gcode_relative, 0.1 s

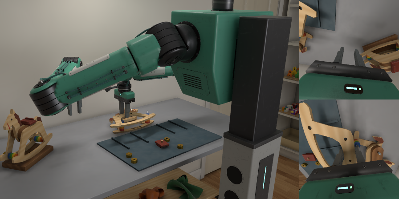R 552 71 108, 0 0 -100, 100 0 0, 37. L 561 334 176, 0 -1 -100, 1 100 -1, 34. Base. Camera -684 951 673, 73 -61 -31, -64 -77 2

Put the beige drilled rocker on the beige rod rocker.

T1 G91 G1 X16.9 Y-13.3 Z-0.4 A0.0 B0.0 C0.0 S28.1
